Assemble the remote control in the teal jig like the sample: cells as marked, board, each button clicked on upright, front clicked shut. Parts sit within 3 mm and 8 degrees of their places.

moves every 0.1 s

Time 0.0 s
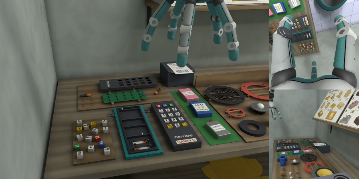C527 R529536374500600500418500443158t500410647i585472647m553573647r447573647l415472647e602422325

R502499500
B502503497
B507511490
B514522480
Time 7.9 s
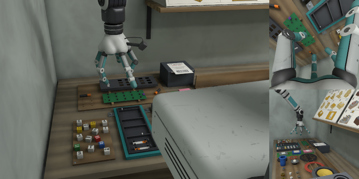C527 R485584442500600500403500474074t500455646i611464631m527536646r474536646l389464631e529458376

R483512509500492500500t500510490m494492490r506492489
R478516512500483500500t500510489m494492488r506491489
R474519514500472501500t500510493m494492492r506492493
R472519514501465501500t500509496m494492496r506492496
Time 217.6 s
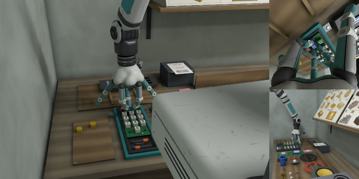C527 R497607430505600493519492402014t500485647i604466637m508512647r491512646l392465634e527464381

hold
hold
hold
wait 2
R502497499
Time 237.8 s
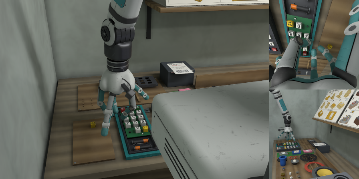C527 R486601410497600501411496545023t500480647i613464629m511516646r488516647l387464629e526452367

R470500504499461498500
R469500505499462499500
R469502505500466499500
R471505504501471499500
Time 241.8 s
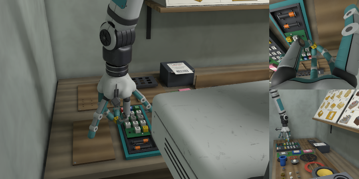C527 R488600403496600506438493578015t500485647i603466636m509513647r491512647l396466637e526448362

R527504489502534501500
R520508492502523501500
R511511495501512500500
R504508498
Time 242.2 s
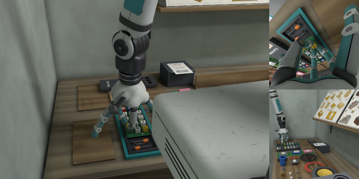C527 R497603400497599510476489597015t500485647i603466636m509513647r491512647l396466637e526448363

R501502499500501500500
hold
hold
hold
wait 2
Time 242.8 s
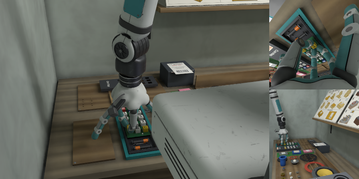C527 R497605399498599510479490597015t500485647i603466636m509513647r491512647l396466637e526449363

R502501499501500501500
R502503499501499502500
R501503499
R501502500
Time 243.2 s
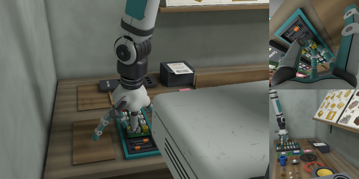C527 R497606399496599511478488597015t500485647i603466636m509513647r491512647l396466637e526449364

R501502500
R501502499
hold
Rm500498499r500497499
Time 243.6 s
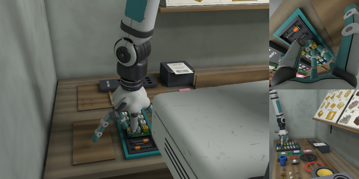C527 R497607399496599511478488597015t500485647i603466636m509513647r491512647l396466637e525450364

hold
hold
hold
Rt500502499m500499499r501499499
Rt500499500m500500501r501500500
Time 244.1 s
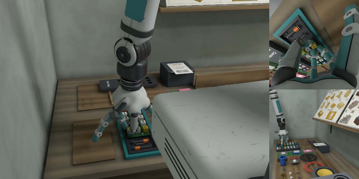C527 R497607399496599511478488597015t500485647i603466636m510513646r490512647l396466637e525450364

Rm500501500r500501500
Rt500499500m501501500r499501500
Rt500499500
Rt500498500m501501500r498501500
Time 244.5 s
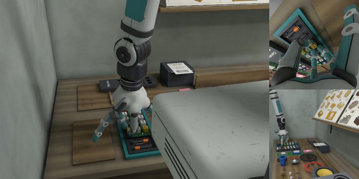C527 R497607399496599511478488597018t500483647i603466636m510514647r490514647l396466637e525450364

Rt500498500m501502500r498502500
Rt500498500i504499497m501501500l496499497
Ri506498495r500501500l493498495
Ri506498495l493498494
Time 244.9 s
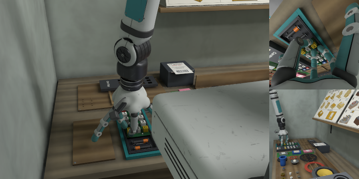C527 R497607399496599511478488597022t500481647i606465634m511515647r488515647l393465634e525450364

Ri504499497
R501497500i503499498l497499497
R501494500l498499498
R501491500i502499499
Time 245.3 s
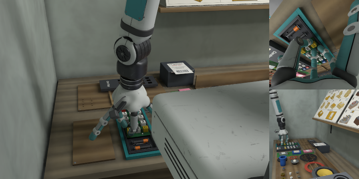C527 R497606400496599511478488597022t500481647i611464630m511515647r489515647l391465633e526449364

R502492499l496498496
R501495499
hold
Ri502500498l497499497
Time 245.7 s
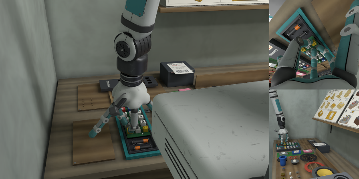C527 R497604400496599511478488597022t500481647i611464631m511515647r489515647l389464631e527448363

Ri502500498
hold
Ri503499497
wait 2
R499498508499500500500i502499498
R498498515498500499500
